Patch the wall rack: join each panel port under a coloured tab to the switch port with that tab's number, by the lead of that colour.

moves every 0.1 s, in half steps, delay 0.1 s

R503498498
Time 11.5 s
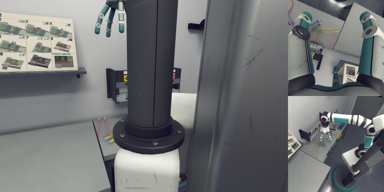C516 R479483407500600500401500514158t500410647i585472647m553573647r447573647l415472647e544413329

R503502498
R503510498e498512501
R502520499e498524501
R502530499e498536501
R502540499e498540501
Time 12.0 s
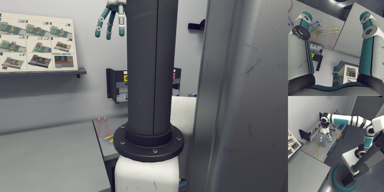C516 R479486407500600500401500514158t500410647i585472647m553573647r447573647l415472647e544416329

R503550498e498542501
R503550498e498542501
R503542498e498542501
R502538496e498542501
R501540497e498542501
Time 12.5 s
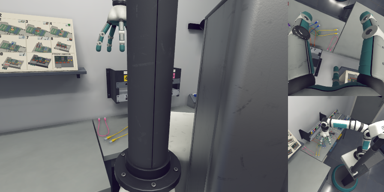C516 R479499407500600500401500514158t500410647i585472647m553573647r447573647l415472647e544426329

R502538499e498542501
R503538498e498542501
R503538498e500542500
R503540498e498542501
R502540499e498542501
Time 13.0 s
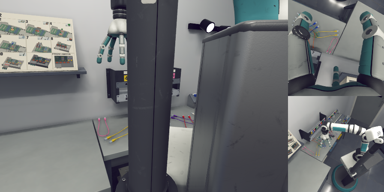C516 R479510407500600500401500514158t500410647i585472647m553573647r447573647l415472647e544438329

R502540499e498542501
R502538499e498542501
R503538498e498542501
R503538498e500542500
R503540498e498542501
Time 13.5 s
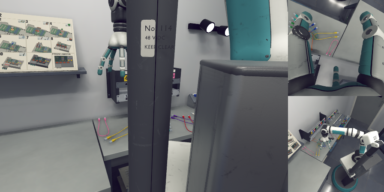C516 R479520407500600500401500514158t500410647i585472647m553573647r447573647l415472647e544449329

R502540499e498542501
R502538499e498542501
R501530497e500542500
R501520497e500534500
R503508498e500518500
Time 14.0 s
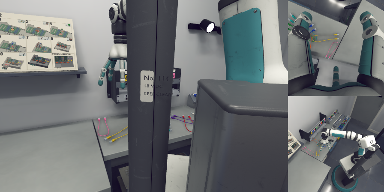C516 R479531407500600500401500514158t500410647i585472647m553573647r447573647l415472647e544460329

hold
hold
hold
hold
B501499502
B503495510
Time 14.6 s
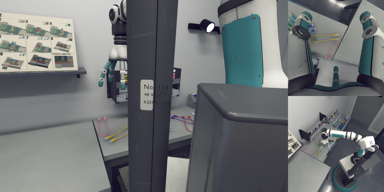C516 R479532407500600500401500514158t500410647i585472647m553573647r447573647l415472647e544462329

B507489523
B511482538
R504498499 B515476550
B518471560
B521467568
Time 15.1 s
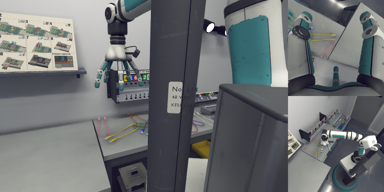C516 R476532402500600500400500504158t500410647i585472647m553573647r447573647l415472647e549462331

B523465573
B524465576
B523466575
B522467572
B520470565
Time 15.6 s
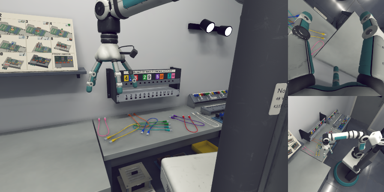C516 R471532389500600500403500477158t500410647i585472647m553573647r447573647l415472647e560462339

B517473557
B514478546
B510484533
B505491519
hold
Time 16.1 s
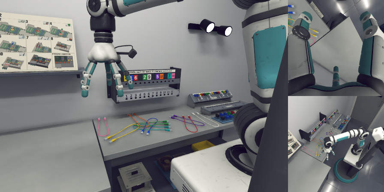C516 R469532378500600500409500459158t500410647i585472647m553573647r447573647l415472647e566462347

hold
hold
hold
hold
R538504525508508504500
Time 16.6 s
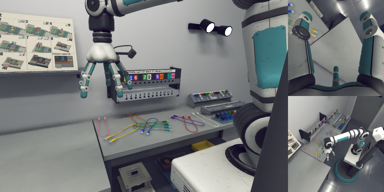C516 R469532377500600500409500458158t500410647i585472647m553573647r447573647l415472647e566462347

R573510547516514506500
R591510559519518507500
R588510559518518502500
R585510558517520496500
R584512557514520493500
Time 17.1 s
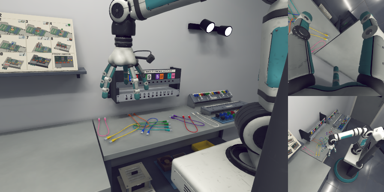C516 R486535389497599512405501469158t500410647i585472647m553573647r447573647l415472647e581460343

R585512558513520491500
R584512559513520491500
R584512559515520490500
R585512558515520490500
R586510560514520488500
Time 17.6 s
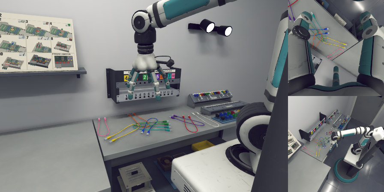C516 R508538405507597524401510488158t500410647i585472647m553573647r447573647l415472647e589461338

R585512561512520489500
R582512560512520489500
R584512559514522488500
R585512561513522487500
R585512561511522488500
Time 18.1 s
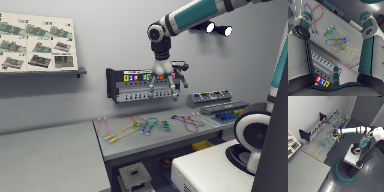C516 R528541420519593532402519506158t500410647i585472647m553573647r447573647l415472647e591461335

R585512561511522488500
R585512561510522486500
R585512561507522486500
R583512562503522486500
R584512564499522484500
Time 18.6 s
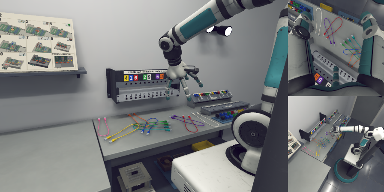C516 R553545438538586534409529529158t500410647i585472647m553573647r447573647l415472647e586461338

R579512560496520483500
R550508538498512489500
R519502514
hold
R501498497500500500500
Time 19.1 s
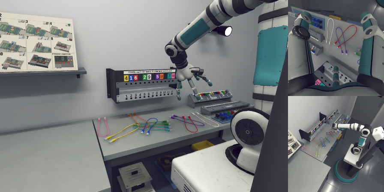C516 R568547450550582526417538540158t500410647i585472647m553573647r447573647l415472647e580461348

hold
hold
R471506500502500513500
R441514499503500529500
R430518497505500535500
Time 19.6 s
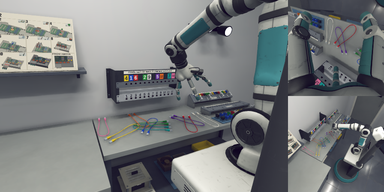C516 R566548449547584526416535541158t500410647i585472647m553573647r447573647l414472647e580461348

R430518497505498535500
R430520497505498535500
R428520498505500535500
R430520499507502536500
R431518498507502536500
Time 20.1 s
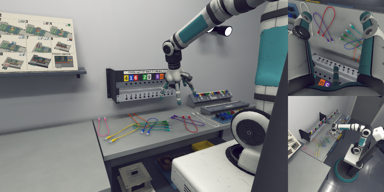C516 R545554449519593530409505541158t500410647i585472647m553573647r447573647l414472647e581461346

R432518496509500538500
R430520497510500537500
R430520497512502535500
R436520498511504534500
R460512498507502522500
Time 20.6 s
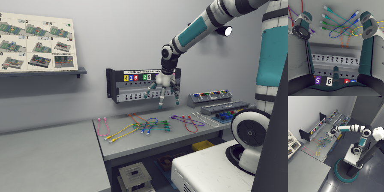C516 R527559448492593537412476542158t500410647i585472647m553573647r447573647l414472647e581461345

hold
R502498499
hold
hold
hold
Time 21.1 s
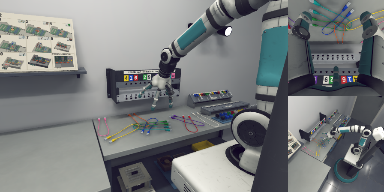C516 R519561448481589541417463541158t500410647i585472647m553573647r447573647l414472647e581461345

hold
hold
R504498499
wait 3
R485504496494510506500
R467510494488522511500
R459512494486528512500
R459512494487528513500
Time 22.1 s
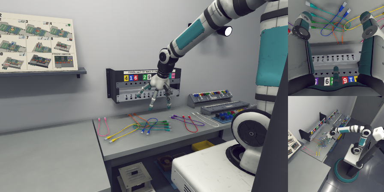C516 R516562447481590539422462549158t500410647i585472647m553573647r447573647l414472647e580461347

R461512493487528513500
R461512493488526515500
R461514493490526517500
R461512493490528517500
R463512491490528517500
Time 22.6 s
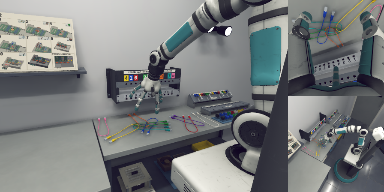C516 R505566445479592534442460572158t500410647i585472647m553573647r447573647l414472647e574462353

R463512491491526518500
R463512491492526517500
R466510492494526516500
R479506495496516512500
R494500499
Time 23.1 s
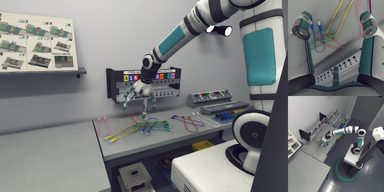C516 R494569443474591532469460586158t500410647i585472647m553573647r447573647l414472647e570463357

R503498501500500500500
hold
R503498498
hold
hold
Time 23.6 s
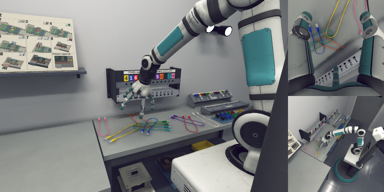C516 R493570443473591532471460587158t500410647i585472647m553573647r447573647l414472647e570463357

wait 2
Ri505499498l495499498
Ri513496493l487496493
Ri519494489l481494489
Ri518494488l482494488
Ri513496491l487496491
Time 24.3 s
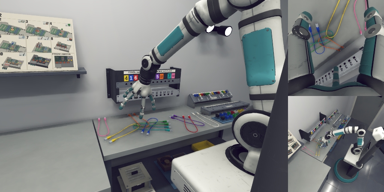C516 R493570443473591532471460587158t500410647i593470643m553573647r447573647l407470643e570463357

Ri509497493l491497493
Ri506498495l494498495
Ri504498496l496498496
R503498498500504500500t500502500m499499500r501499500
R508504497498520494500t500505500m497496500r503496500
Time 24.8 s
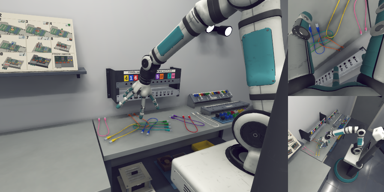C516 R493570443473591532471460587158t500410647i611464630m553573647r447573647l389464630e570463357

R514510495495536486500t500508500m495493500r505493500
R515514494493548483500t500510500m494492500r506492500
R520516494490554482500t500510500m494492500r506492500
R520516494486556483500t500508500m494491500r506491500
R521516495484558484500t500506500m494491500r506491500
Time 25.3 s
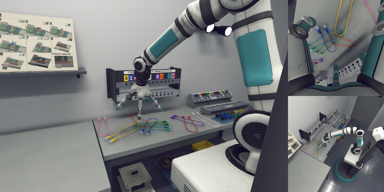C516 R496572442491594534493466594143t500420647i612463629m547564647r453564647l388463629e565464360

R521516495484558484500t500505500m494491500r506491500
R521518495484558487500t500506500m494491500r506491500
R521518495481560489500t500507500m493491500r507491500
R523516494480560492500t500508500m493491500r507491500
R523516494479558495500t500508500m493491500r507491500
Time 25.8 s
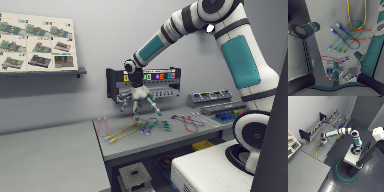C516 R501577441519597516540477589115t500431647i612463629m538551647r462551647l388463629e555470370

R524516496478558496500t500508500m493491500r507491500
R524518496477560499500t500508500m493491500r507491500
R524518496478560500500t500508499m493490495r507490495
R524518496479560502500t500509499m493490491r507490491
R525518495479562505500t500510500m493491489r507491489
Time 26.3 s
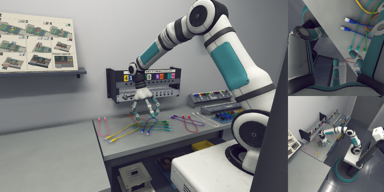C516 R508583439522596481584491553081t500444647i612463629m526537646r474537646l388463629e551476381

R527516496478562507500t500511498m494492490r506492490
R528516495480562509500t500511495m494492494r506492494
R527518494481562511500t500511491m494491497r506491497
R527518494482562512500t500511488m494492499r506492499
R521512495488546511500t500510491m497495499r503495499
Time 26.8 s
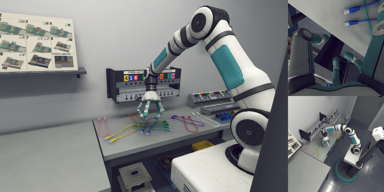C516 R513588437498590456600502499047t500461641i612463629m516523633r484523633l388463629e557478389

R511504498496522505500t500510495m497495499r503495499
Rt500508499r502497500
Rt500506500
R502498499500498500500t500505500m499499500r501499500
hold
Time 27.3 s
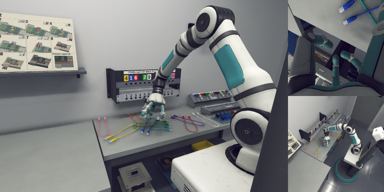C516 R515590436484587453597506477027t500476633i612463629m512516632r488516633l388463629e561477389

Rt500504498i499501501m498498499r502497498l501501501
Rt500501500i501500500m499500500r501500500l499500500
Rt500501499i500500501m499499499r501499499l500500501
Rt500504498i497501503m498497498r502497498l503501503
Rt500501500i499500501m500500501r499500500l501500501
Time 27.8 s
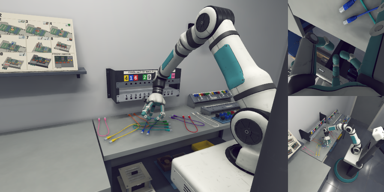C516 R515590436484587453597506478021t500480632i613463629m510515632r490515632l387463629e561477389

Ri501500499m501501501r499501501l499500499
Rt500499502
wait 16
Ri506498494l494498494
Ri497501503l503501503
Ri493502506l514504511
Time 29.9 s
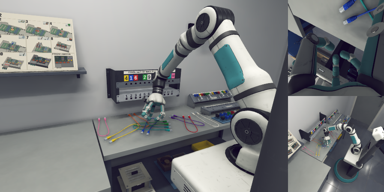C516 R515590436484587453597506478021t500481633i612464630m511515632r489515632l388464630e561477389

Ri491503508l517506514
Ri493502506l518506512
Ri495502504l519506511
Ri497501502l519506510
Rl520506508
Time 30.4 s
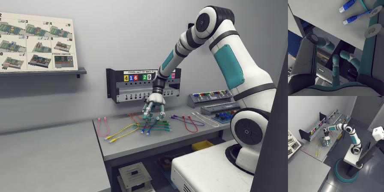C516 R515590436484587453597506478021t500481633i605466636m511515632r489515632l405469643e561477389

Ri498500501l520507507
Ri497501502l521507506
Ri496501502l521507504
Ri496501502l521507502
Ri496502502l521507501
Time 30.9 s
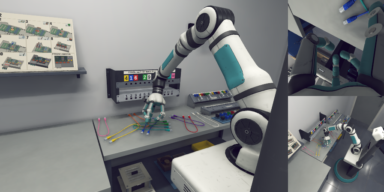C516 R515590436484587453597506478021t500481633i599468640m511515632r489515632l437480656e561477389

Ri492503504l521507499
Ri481506509l521507498
Ri480506508l521507496
Ri480506507l520506495
Ri480507505l520506493
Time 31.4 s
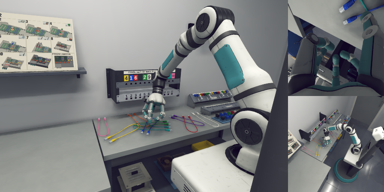C516 R515590436484587453597506478021t500481633i583473648m511515632r489515632l469490655e561477389

Ri479507504l519506492
Ri479507502l519506491
Ri479507501l518506489
Ri479507499l517506488
Ri480507498l516505487
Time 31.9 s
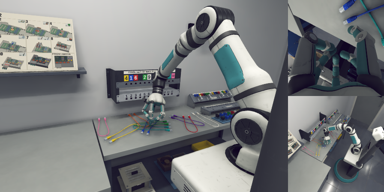C516 R515590436484587453597506478021t500481633i556482653m511515632r489515632l494498645e561477389

Ri480506496l514505487
Ri480506495l510503489
R503502501i481506493l507503490
R502518499496500498500i482506492l504502492
R502536499492500496500i482506491l503502493
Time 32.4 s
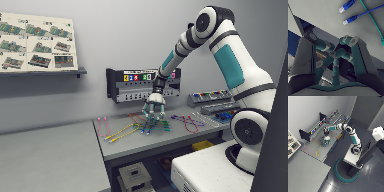C516 R515590436484587453597506478022t500481633i526491649m511516633r489515632l515504627e561478390

R502544499492500496500i483506490l502501493
R503542501494500494500i484505489l502501493
R503526498i485505487l502501493
R503508498i486505487l501501493
Ri487505486l501500493
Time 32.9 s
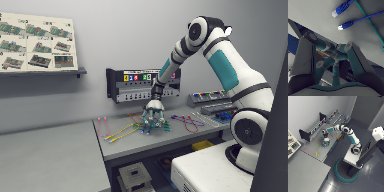C516 R515599436488585448597500478022t500481633i500500635m511516633r489515632l520506616e557484396

Ri488504485l501499494
Ri488504485l500499494
Ri490504486l500499494
Ri491504487l499499495
Ri493503488l498499495
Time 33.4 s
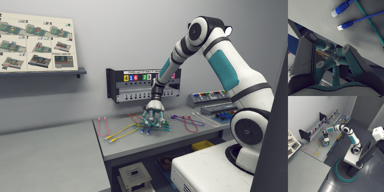C516 R515600436488585448597500477022t500481633i488503623m511516633r489516633l522508600e558483396

Ri494503489l498498495
Ri495502489
Ri495502489
hold
hold
R497502502509490499500
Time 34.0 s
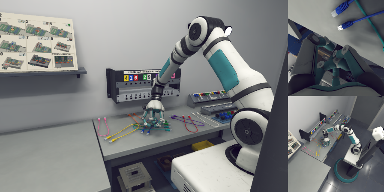C516 R515600436488585448597500477022t500481633i486504615m511516633r489515633l520507590e558483396

R492506506519480497500
R488508508524476496500
R490510507525476498500
R491510508526476499500
R491508508526476499500
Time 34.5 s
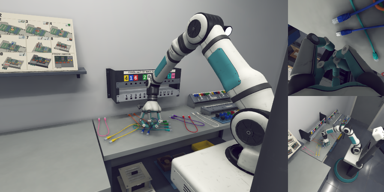C516 R513602439498593463600500496022t500481633i486504615m511516633r489515633l520507590e555482392

R490508507524476500500
R492510506526476502500
R492514506525476505500
R493516504522478504500
R497520502517486503500
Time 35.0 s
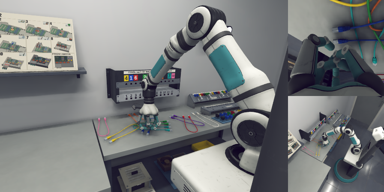C516 R510605441502599483599501516022t500481633i486504615m511515633r489515633l520507590e553478387

R500524500510492500500
R501522497
R502518499
R503512498501500502500
R503510498
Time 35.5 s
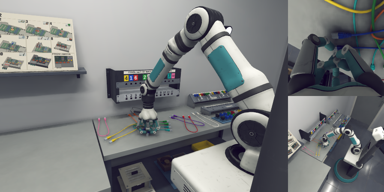C516 R509612442502600491597500523022t500481633i485504615m511515632r489515633l520507590e551479387

R503508498
R502510499
R502508499
hold
hold
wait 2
